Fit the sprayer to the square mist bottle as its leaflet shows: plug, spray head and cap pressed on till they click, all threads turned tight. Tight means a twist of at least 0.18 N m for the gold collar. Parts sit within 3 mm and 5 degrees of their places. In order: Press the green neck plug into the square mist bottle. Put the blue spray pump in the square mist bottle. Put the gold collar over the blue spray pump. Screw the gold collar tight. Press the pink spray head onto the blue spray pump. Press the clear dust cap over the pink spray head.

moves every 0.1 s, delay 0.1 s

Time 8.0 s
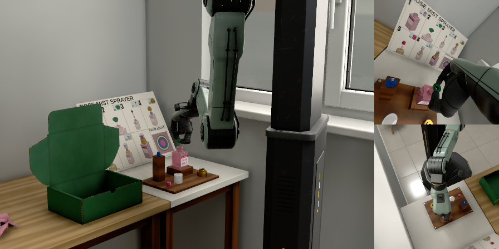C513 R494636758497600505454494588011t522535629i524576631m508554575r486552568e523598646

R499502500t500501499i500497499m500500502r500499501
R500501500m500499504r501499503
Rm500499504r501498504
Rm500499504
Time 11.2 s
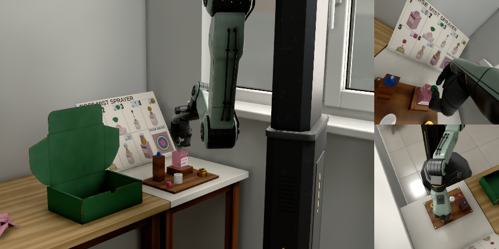C513 R494638758497600506453493588008t522536629i524574631m508552589r487548580e523598646

R500502499t500503500i501495500
R500506499t500503500
R500508500t500504500
R500509500t500504500
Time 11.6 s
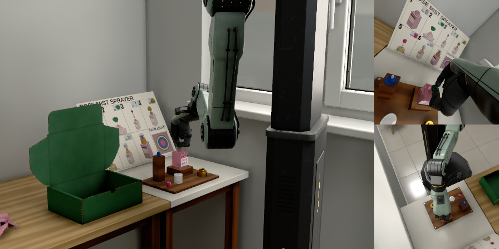C513 R494640758497600506453493588002t522539629i525568631m508552589r487548580e523598646

R500512500
R500514500499500500500t500503501
R500515500t500499501
R500516500t501501500i500498500m500500498r500500498
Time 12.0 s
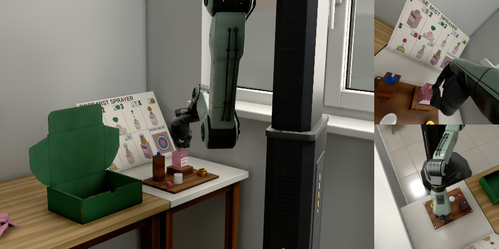C513 R494640758496600507453492588000t522542627i525567629m508552589r487548580e523598646

Rt501502500i500497500m500500496r500500496
Ri500497500
Rm500500496r500500496
R499512499m500500496r500500497
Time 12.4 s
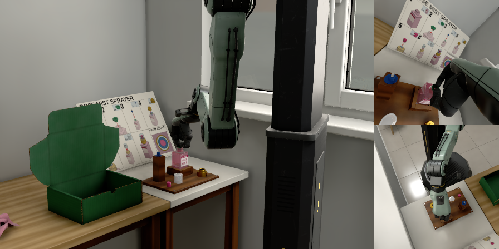C513 R494641759496600507453492588000t522542626i525566628m508552586r487548576e523598646

R499504499m500500496r500500497
R499495499499499499500i500500501r500500497
R497490498501499498500t500499501i499503501m500500501r499500500
R494489495503498496500t500494502i499509502m500500503r500500504
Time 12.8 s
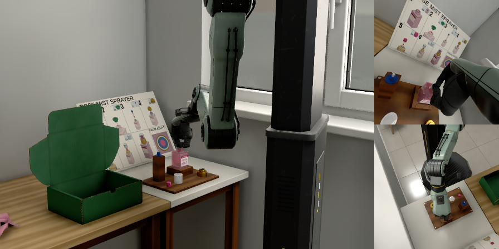C513 R494640758497600506453493588000t523544627i525564629m508553582r487548573e523598646

R489491487506496493500t499492502i498512502m500501505r500500507
R484491482508495490500t500493501i499510501m500502504r500500506
R481492480510494487500m500500503
R480495479511493486500t500498500m500500502
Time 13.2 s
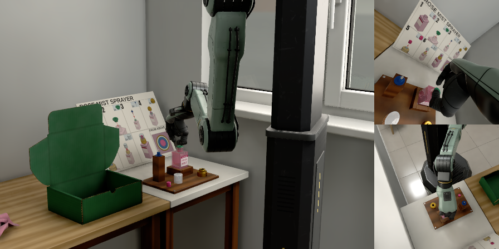C513 R490636754507599514447491585009t522537629i524576631m508553586r487548578e522599640

R481497479511493486500m500499503
R482497479510493486500
R482498479510493487500
R481499480511493487500
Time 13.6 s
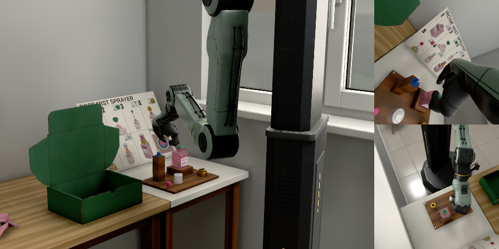C513 R483633745525591531437491577011t522535629i524578630m508553589r486548579e522601629

R482500480510493487500
R483501480509494488500
R485501483508495490500
R487501486506496493500
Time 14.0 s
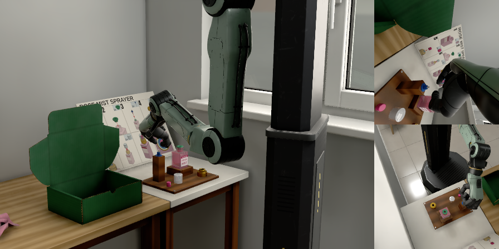C513 R475632737538579548428493569011t522535629i524578630m508553590r486548579e525601621

R492502491503497495500
R495503495502498497500
hold
R499501499
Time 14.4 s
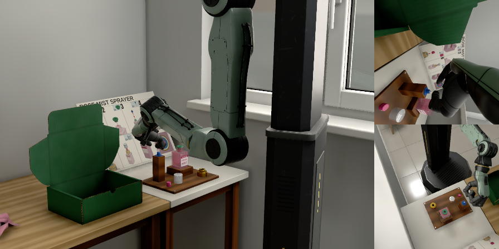C513 R471633733542572555424495565011t522535629i524578630m508553590r486548579e527601619

hold
hold
R503504504
R506509507500501500500
R508514510
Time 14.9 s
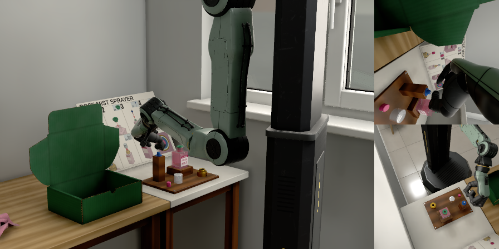C513 R472634734542572555424495565011t522535629i524578630m508553590r486548579e527601619

R509516512
R507512509
R504507505t500502500i500498500
R502504503t500505500i500495500
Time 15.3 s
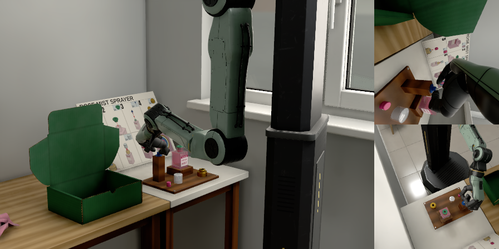C513 R475640738543572554425495566011t522535629i524578630m508553590r486548579e526601620

R501502501
Ri500495500
Ri501495500
Rt500501500i501495500
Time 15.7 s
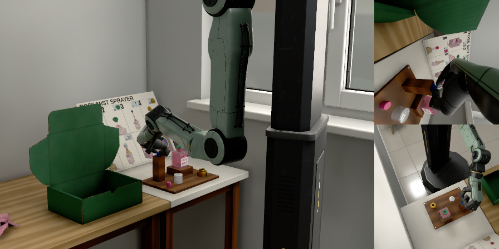C513 R476641739543572555425495566004t522540629i524573631m508553590r486548579e526601620

R500500500t500501500i501495500
Rt500499500i500499500
Rt500501499i500499499m500500499r500500499
Rt500503498i500498498m500499496r500500496
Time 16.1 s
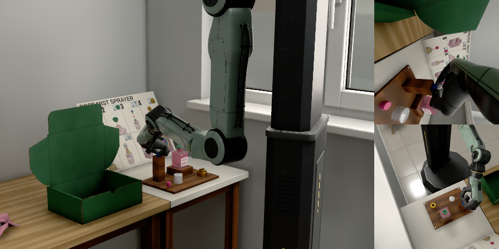C513 R476641739543572555425495566002t522540629i525569631m508553590r486548579e526601620

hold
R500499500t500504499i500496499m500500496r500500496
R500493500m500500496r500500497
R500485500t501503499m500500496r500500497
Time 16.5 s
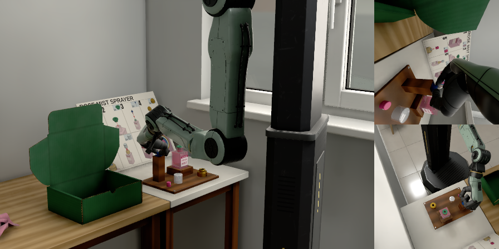C513 R476641739543572555425495566001t522541628i524568630m508552586r486548575e526601620

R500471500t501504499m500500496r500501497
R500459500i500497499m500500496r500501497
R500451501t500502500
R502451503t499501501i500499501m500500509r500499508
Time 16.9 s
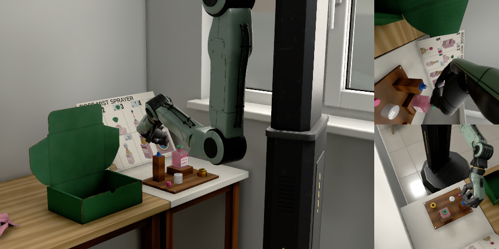C513 R476629739543572555425494566000t523544627i525564629m508552581r486549572e525601621

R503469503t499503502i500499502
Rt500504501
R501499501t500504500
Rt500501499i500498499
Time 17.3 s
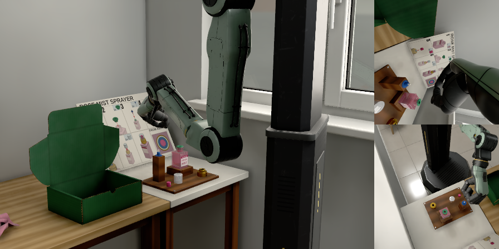C513 R476615740543572555425495566000t522546629i525563631m508552589r486548579e523601624

R499500499500500500500
R498501497500499500500t500497499i499503499
R497505494500498500500t501492500i499511499
R495514490500496500500t500488502i498514500
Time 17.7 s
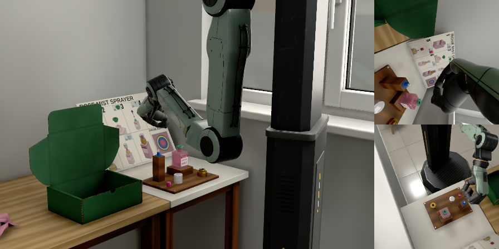C513 R476615739542572555424495565000t522546628i525563631m508552589r486548579e523601624

R493524488500494500500t500491501
R493528488500492500500t500495500
R494527489500493500500i500502500
R496523493500494500500
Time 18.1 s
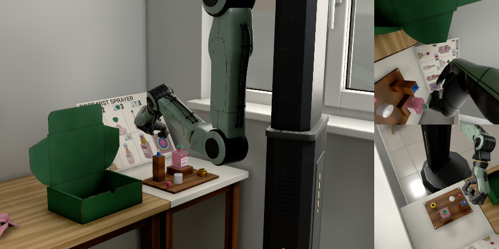C513 R473624735538572558419495559010t522536629i523577631m508552590r486548579e527601618

R497518496500496500500
R499512498500498500500
R500507499
R500503500500499500500
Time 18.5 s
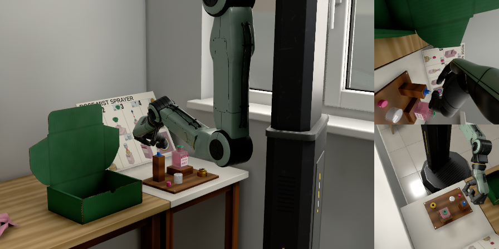C513 R472632733535572560416495554011t522535629i523578631m508552590r486548579e529601615

hold
hold
R503504504
R505509508
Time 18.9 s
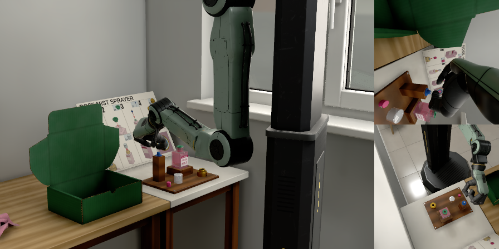C513 R472633733534572561415495553011t522535629i523578631m508552590r486548579e529601615

R506513512500500501500
R507514514
R506512511
R503508506t500502500i500498500
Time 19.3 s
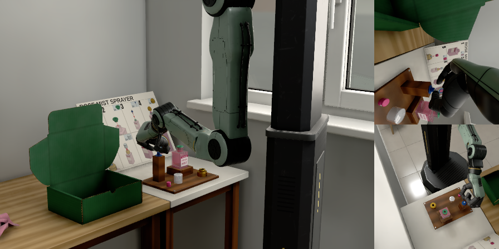C513 R474638737534572561415495553011t522535629i523578631m508552590r486548579e528601617

R501504502t500505500i501495500
R501501501
Ri501495500
Ri500495500
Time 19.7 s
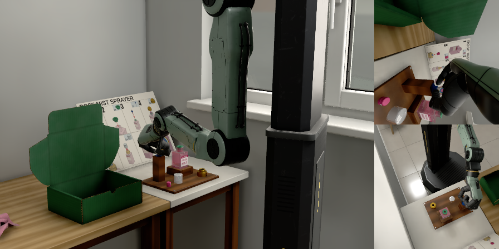C513 R475641739534572561415495553005t522539629i524574631m508552590r486548579e527601617

Ri500495500
Rt500498500i500495500
Rt500499500i500499500
Rt500502498i500498498m500500499r500500499
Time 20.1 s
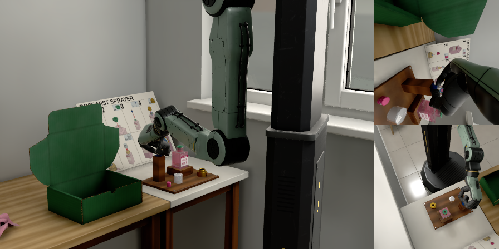C513 R475641739533572561415495553002t522539629i524569631m508552590r486548579e527601617

Rt500505498m500499496r500500496
hold
R500499500i500497499m500500496r500500496
R500493500m500500496r500500497
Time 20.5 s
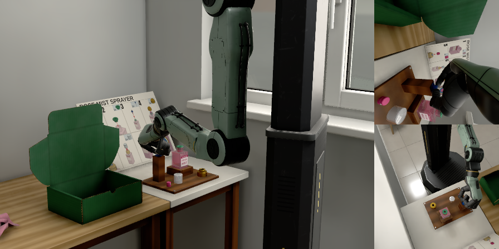C513 R475641739534572561415495553000t522541628i524568630m508552586r486548576e527601617

R500485500m500500496r500500497
R500471500i501496499m500500496r500501497
R500459500
R501451500t501503499m500501497r500501497
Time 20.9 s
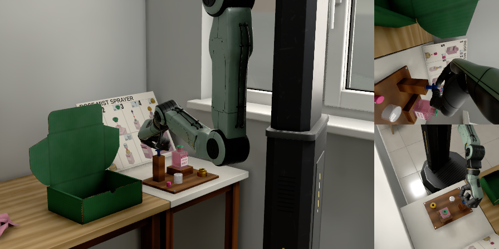C513 R475634739533572561415494553000t522541628i524568631m508552582r486549573e527601618

R503449503500501500500
R514458516500503500500
R526471528500505500500t500504499m500501499r500501499
R532483534500505500500
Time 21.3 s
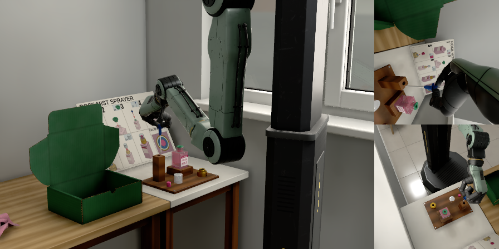C513 R478613742534572561416494554001t523541628i525568631m508553579r486550570e524601623

R532492533500505500500
R527499527500505500500
R519504520
R511507511500502499500
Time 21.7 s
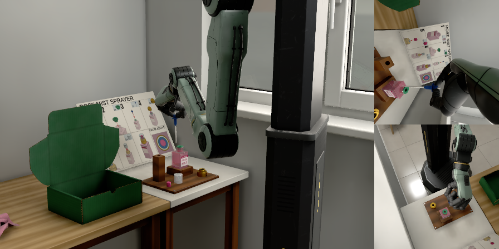C513 R492609755538573557420494560001t522541629i525568631m508554578r486550569e522601632

R505507504
R501504501
R500502500
hold
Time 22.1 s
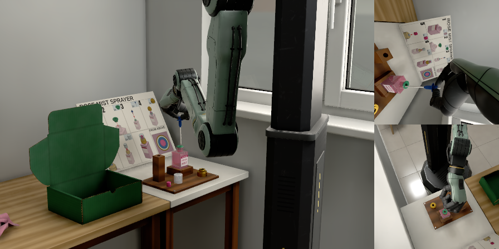C513 R495612758540572557421495562001t522541629i525568631m508554578r486550569e522600634

hold
hold
R500501504504500503500
R501502507506500505500
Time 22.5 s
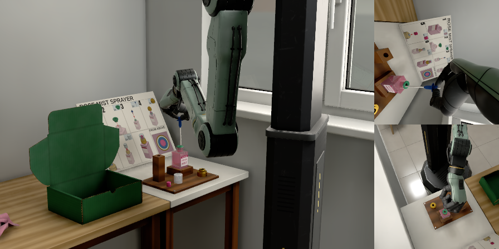C513 R495612759539572557421494561001t522541629i525568631m508554578r486550569e522600633

R501505505504500503500
R501509501
R500517500
R499525500
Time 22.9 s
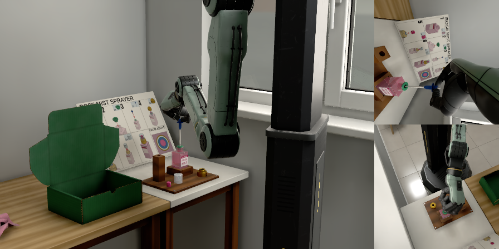C513 R495615761536571561422488561001t522541629i525568631m508554578r486550569e523601631

R499533500
R500537499
R500534499
R500527500
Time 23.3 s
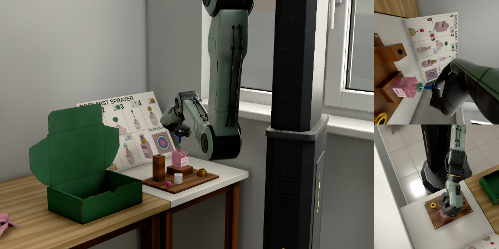C513 R495630761537571561422488561001t522541629i525568631m508554578r486550569e523601628

R500519500
R500513500
R500506500
hold
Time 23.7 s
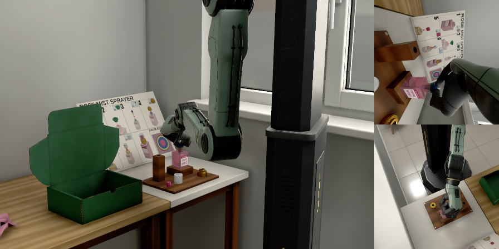C513 R495637761537570561422488561001t522541629i525568631m508554578r486550569e524601627

R500500499
hold
Rt501503499
Rt502499504i499503505
Rt500486515i496521517m500499503r500500502
Rt497465520i495544519m500499506r500499505
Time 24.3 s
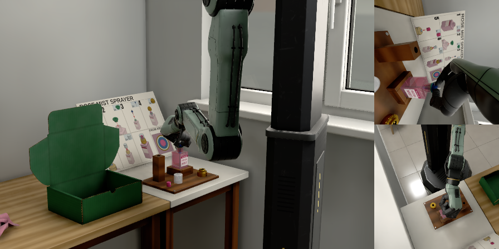C513 R495637761536570561422488561001t522541629i525568632m508554578r486550569e524601627

Rt497451516i496547511m500498509r500498508
Rt498460506m500500509r500498508
R500500501t500479499r500499506
Rt500493499i500506499
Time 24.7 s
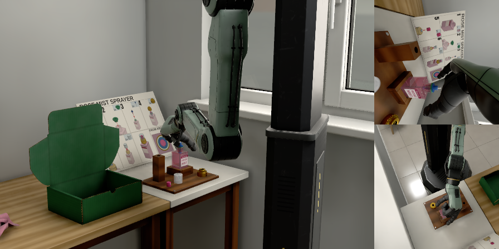C513 R495638761537570561422488561070t519496649i519617650m508552587r486548577e524601627

Rt500496499i500505499
Ri500504499
R500500500500500501500t500506501i500494501
R502498500498501502500t500510501i500489501
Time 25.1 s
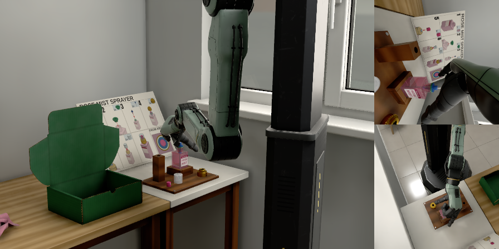C513 R495637760536570561422488561082t519487648i519624649m508553590r486548580e524601627

R505497498496502503500t500511501i500488501
R510498496494504505500t500510500i500492499
R514502495491505508500t500510500i500493499
R515506496489506510500t500511500i500492500
